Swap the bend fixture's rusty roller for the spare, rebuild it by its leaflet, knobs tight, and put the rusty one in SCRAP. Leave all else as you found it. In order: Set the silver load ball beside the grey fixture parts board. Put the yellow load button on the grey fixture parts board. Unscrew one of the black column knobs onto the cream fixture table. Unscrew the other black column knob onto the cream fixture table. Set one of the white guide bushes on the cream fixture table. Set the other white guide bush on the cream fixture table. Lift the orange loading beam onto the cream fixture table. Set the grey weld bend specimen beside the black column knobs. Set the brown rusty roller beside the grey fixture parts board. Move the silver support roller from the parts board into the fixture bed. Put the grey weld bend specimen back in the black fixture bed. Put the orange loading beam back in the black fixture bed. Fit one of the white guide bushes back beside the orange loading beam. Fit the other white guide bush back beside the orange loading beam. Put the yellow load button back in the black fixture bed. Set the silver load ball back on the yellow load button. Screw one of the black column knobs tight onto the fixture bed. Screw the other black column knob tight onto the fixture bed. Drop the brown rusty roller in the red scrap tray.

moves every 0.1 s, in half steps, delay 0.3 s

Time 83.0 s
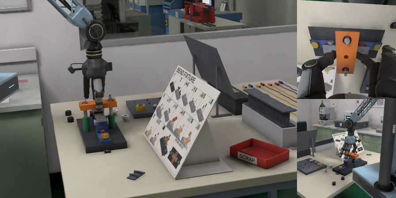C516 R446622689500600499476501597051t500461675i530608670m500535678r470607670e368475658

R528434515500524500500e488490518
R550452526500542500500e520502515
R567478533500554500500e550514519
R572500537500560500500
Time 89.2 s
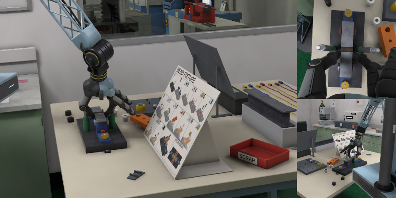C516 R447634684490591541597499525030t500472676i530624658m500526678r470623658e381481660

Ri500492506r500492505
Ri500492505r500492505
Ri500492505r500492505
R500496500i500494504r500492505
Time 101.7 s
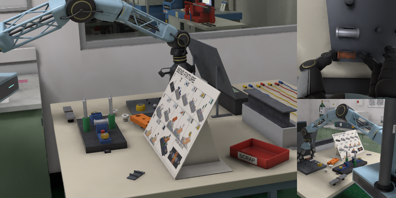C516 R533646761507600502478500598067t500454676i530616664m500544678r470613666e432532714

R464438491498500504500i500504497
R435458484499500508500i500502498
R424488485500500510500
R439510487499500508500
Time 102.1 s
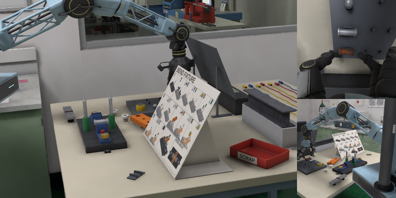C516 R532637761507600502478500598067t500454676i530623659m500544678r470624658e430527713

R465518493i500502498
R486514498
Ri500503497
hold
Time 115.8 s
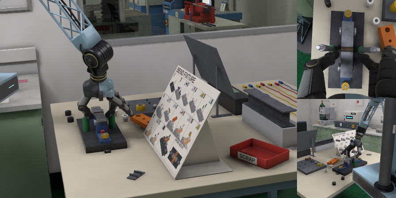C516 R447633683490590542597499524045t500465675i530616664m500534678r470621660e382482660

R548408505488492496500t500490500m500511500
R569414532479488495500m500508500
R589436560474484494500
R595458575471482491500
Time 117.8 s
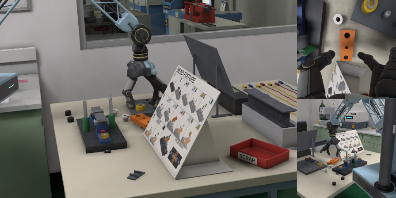C516 R489632712501600500587499549070t500452676i530625657m500545678r470624657e402489695

R499554498
R499550498t500502500m500498500
R500538500t500505500m500495500
R500528500
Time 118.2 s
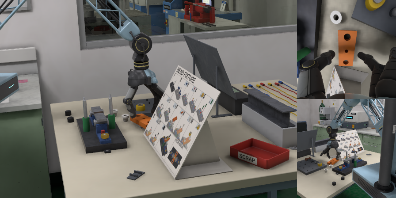C516 R489643712500600500587500549070t500452676i530625657m500545678r470624657e407493695

R500514500t500505500m500495500
Rt500505500m500495500
Rt500505500m500495500
Rt500505500m500495500
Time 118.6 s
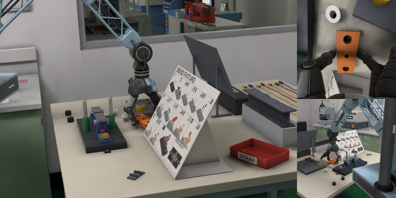C516 R489650712500600500587500549062t500456676i530625657m500541678r470624657e411497695

Rt500505500m500500499
Rt500507499i500499501m500489498r500499501
Rt500521494i500493506m500467490r500495504
Rt500533488m500449478r500493506
Rt500537486i500492506m500446474r500493506
Rt500538485i500492506m500445473r500492506
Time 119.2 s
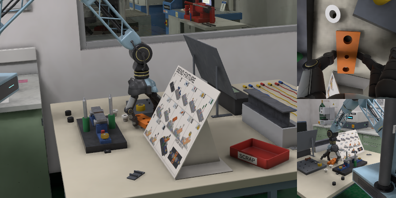C516 R489650712501600500587499549054t500461676i530625657m500539678r470624657e411498695

Ri500492506m500445474r500492506
Rt500537486i500492505r500492506
R500496500i500492505r500492505
Ri500492505r500492505
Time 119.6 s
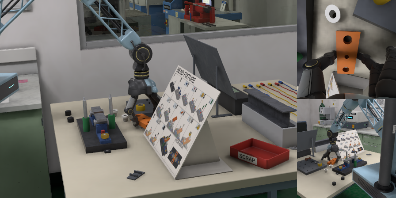C516 R489650712501600500587499549051t500463676i530616664m500536678r470617664e411498695

R502496499i500492505
Ri500492505r500494503
Ri500493504r500495503
hold
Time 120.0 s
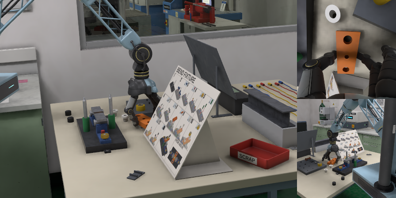C516 R489650712501600500587499549050t500463675i530606670m500536678r470606671e411498695

R500488500r500496502
R500474500
R498450501498498501500
R496422498500496500500
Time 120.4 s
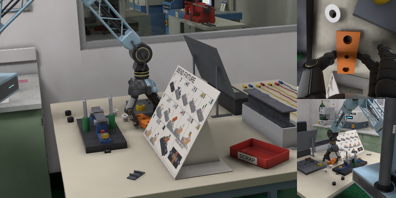C516 R490650711501600500587499549050t500463675i530598675m500536678r470601674e411498695

R489390495500490500500i500499500m500445473r500498500
R478374486500482500500
R463372482500470500500i500499500r500497501
R447382474500456500500i500498500
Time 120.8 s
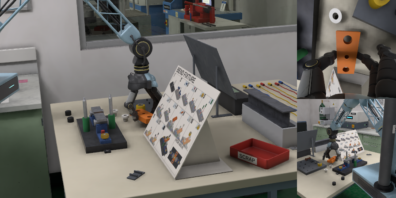C516 R489643712500600500586500551050t500463675i530597676m500537678r470598675e407493695

R435398467500446500500
R426416461501438502500
R424438461500436503500
R422456459500434503500
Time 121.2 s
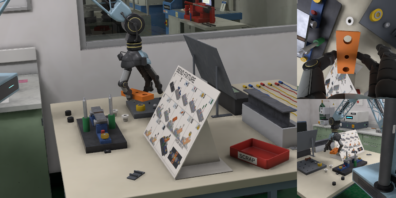C516 R482619708501600500574499568050t500463675i530595676m500537678r470595676e391480691

R424470461498434501500
R422482459500434500500
R424492461501438502500
R430500463500442503500
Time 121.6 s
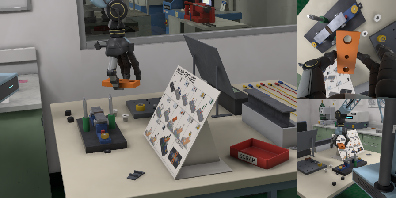C516 R467606700501600500536500593050t500463675i530594676m500537678r470594676e373470685

R443504471500452503500
R462508480500466500500
R479504488500482500500
hold
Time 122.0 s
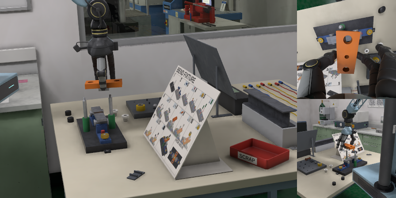C516 R451605692501600500491500600050t500463675i530594676m500537678r470594676e360464682

hold
hold
hold
R500508500
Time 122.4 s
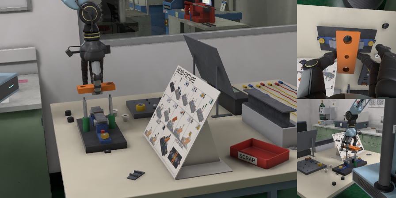C516 R446607689501600500474501597050t500463675i530594676m500537678r470594676e357464681

R502522499
R502536499
R500540500
R497542500
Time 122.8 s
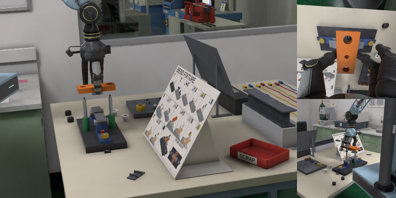C516 R446608689501600500475501597050t500463675i530594676m500537678r470594676e358464681

R499542498
R500536500
R498528501
R498512501
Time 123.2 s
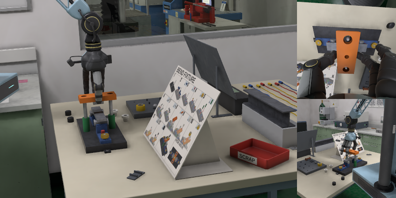C516 R446618689501600500475500597050t500463675i530594676m500537678r470594676e365467678

hold
hold
hold
R498494501
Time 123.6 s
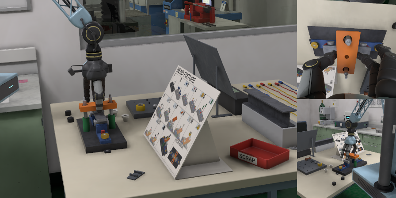C516 R446626689501600500475500597050t500463675i530594676m500537678r470594676e370470676

R498502501t500528491m500456483
R498504501t500510498m500484497
R498502501t500499500m500500501
Rm500501500
hold
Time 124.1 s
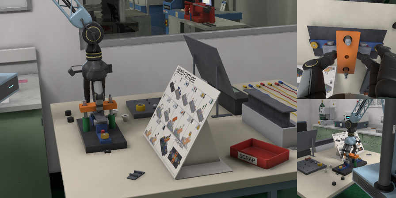C516 R446626689501600500475501597051t500463675i530594676m500537678r470594676e371470676

Rt500500499m500500499
Rt500498500i500502499m500502500r500502499
Rt500493500i500511495m500506500r500511494
Rt500491500i500520489m500508500r500517491
R499500498t500493500m500505500r500517490
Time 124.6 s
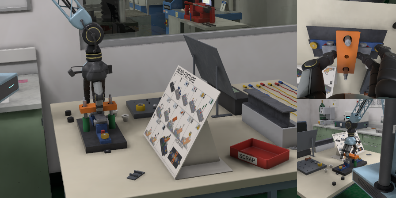C516 R446627689501600500475500597056t500460676i530594676m500539678r470594676e371470676

Rt500497500i500516490r500516490
Ri500512491r500513490
Ri500509493r500511492
Ri500505496r500507494
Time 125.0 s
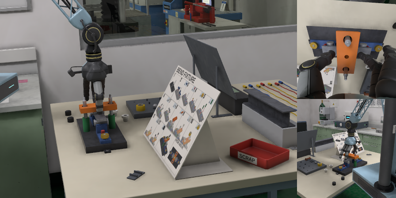C516 R446627689501600500475501597070t500452676i530612666m500546678r470611668e371470676

R500502500
hold
R500500500
Ri500501499r500503497
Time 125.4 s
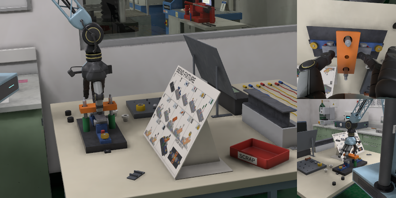C516 R446627689501600500475501597070t500452676i530622659m500546678r470623658e371470676

Rr500503497
R500490500
R500472500r500503497
R500444503t500504500m500496500r500506495
R500420507t500507500m500493500
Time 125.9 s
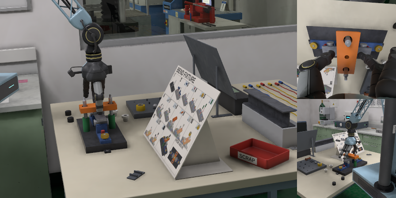C516 R446627689501600500475500597070t500452676i530624657m500546678r470619662e371470676

R505422528t500510500m500490500
R511446561t500512500m500489500
R516484592t500509498i500498502m500487497r500499500
R519518614t500501500i500500499m500499500r500501499
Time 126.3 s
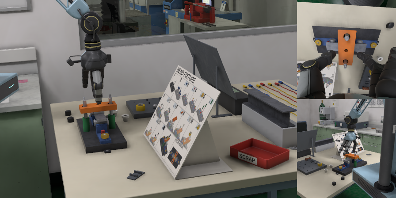C516 R446614690501600500475501597062t500456676i530625657m500541678r470623659e364466679

R522544622t500501500m500499500r500501499
R523560623t500504500i500499500m500495500r500503497
R520566618t500517496i500499501m500474492r500499500
R519570614t500501500i500504496m500500501r500503497
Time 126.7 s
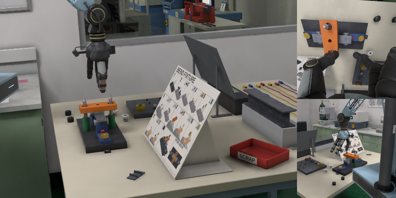C516 R449612710501600499475501597044t500464675i530623658m500532677r470621660e365466685

R517574608t500498501i500503497m500507502
R517574601i500505496r500508493
R513564581i500503497r500505496
R509548555i500503497r500504496
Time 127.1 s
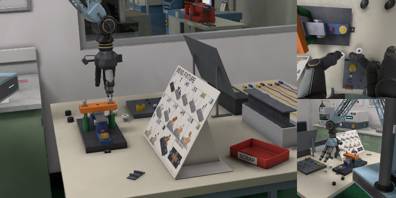C516 R454627734500600499475501597026t500472674i530620662m500521676r470619662e382473693

R505530528i500505496r500501499
Ri500503497
hold
Ri500505496
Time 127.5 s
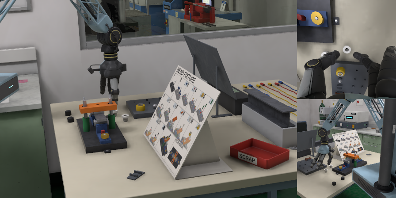C516 R456639750500600499475501597041t500467676i530618663m500531678r470624657e395482703

Ri500505496
hold
R500502500i500505496
R500514500
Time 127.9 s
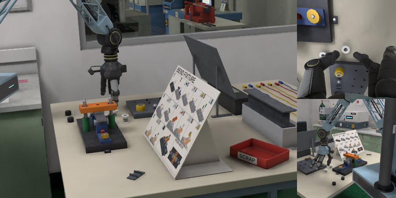C516 R456640750501600500475500597041t500467676i530619662m500531678r470625657e396483703

R500526497
R500536497
R499538498t500501500m500498500
R500532500500498500500t500505500m500495500
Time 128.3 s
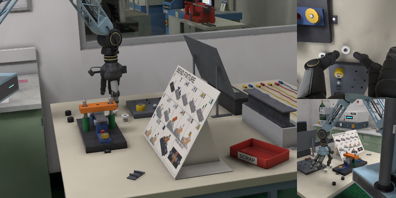C516 R456642750501600500475500597041t500467676i530623658m500531678r470625657e397484704

R500524500
R502512499m500495500
Rt500505500m500495500
Rm500495500
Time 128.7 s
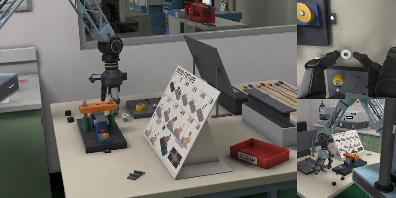C516 R456649750500600500474500597036t500469676i530623658m500529678r470625657e401488705

Rt500504500m500495500
Rt500501500i500501499m500497499r500499501
Rt500504498i500499501m500492497r500497503
Rt500507498i500495505m500488496r500493506
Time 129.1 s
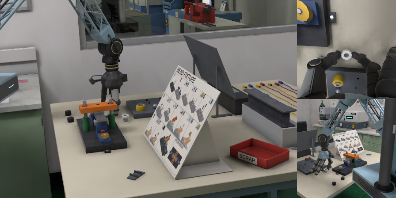C516 R457650750501600500474500597028t500473676i530623658m500525679r470625657e402489705

Ri500491507r500492507
R500498500t500508498i500491507m500488496r500492507
R500486500i500492506r500492506
R499470498i500492505r500492506
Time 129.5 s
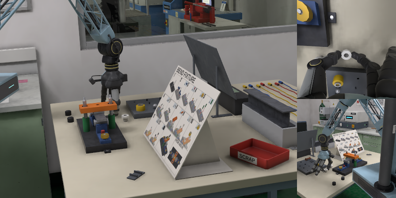C516 R457650750501600500474500597026t500473676i530620661m500523678r470621661e402489705

R500448493i500492505r500493505
R500430483i500493505r500494504
R500414461i500492504r500497502
R501406438i500495503
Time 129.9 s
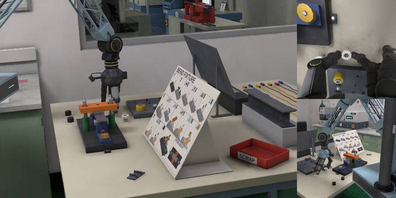C516 R456646750501600500474500597026t500474676i530609669m500523678r470612668e401487705

R503410417i500499500r500498501
R505420406i500498501r500499501
R505430396
R505436392r500498501
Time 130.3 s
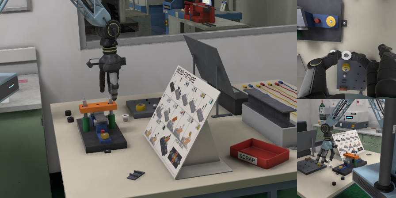C516 R456628740501600500474500597026t500474676i530601674m500523678r470608670e389478697

R504444387i500497501r500500499
R506452386
R505462392i500498501r500498501
R504470402i500497501r500493504
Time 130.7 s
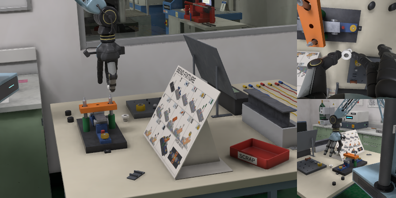C516 R457613718501600500474500597026t500474676i530600675m500523678r470605672e376470688

R503484427
R503496452
R501502477
hold
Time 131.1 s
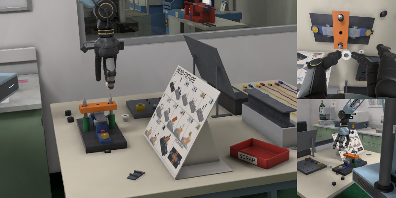C516 R458606697501600500474500597026t500474676i530596676m500523678r470602673e367467681

hold
hold
R500514500
R500528500
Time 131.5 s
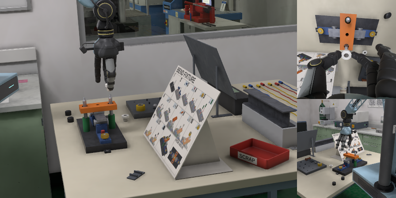C516 R458606692501600500474500597026t500474676i530595676m500523678r470599675e366468679

R500538500
R500540500
R500540500
R500538500t500506498m500491497r500499500
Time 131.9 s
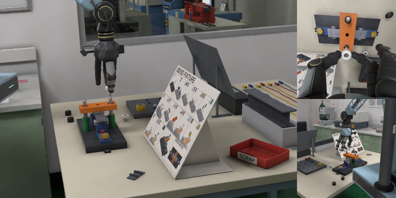C516 R459609692501600500474501597026t500474676i530595676m500523678r470599675e368468678

R498534501t500502499m500497499
R499528498t500499500m500501500r500501500
R499516498r500501500
Rt500499500m500501500
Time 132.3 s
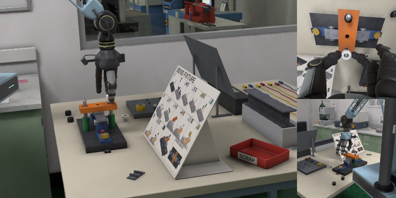C516 R459618692500600500474500597026t500474676i530595676m500523678r470598675e373471677

Rt500499500m500501500
Rt500497500m500503500
Rt500492500i500510495m500508500r500508495
Ri500517491m500510500r500514491
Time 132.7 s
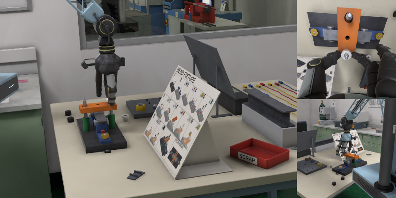C516 R458620692501600500474500597029t500472676i530595676m500525678r470599675e375472676

Rt500496500i500517490m500510500r500515490
Ri500516489m500507500r500516489
Ri500515489m500501500r500513490
Ri500511492m500497500r500510492
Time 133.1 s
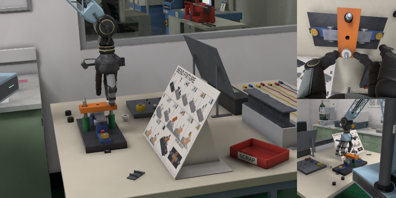C516 R458621692501600500474500597043t500466676i530606671m500532678r470608670e375472676

R500496500i500507494
R500482500
R501464502t500501500
R502446506t500502500m500499500
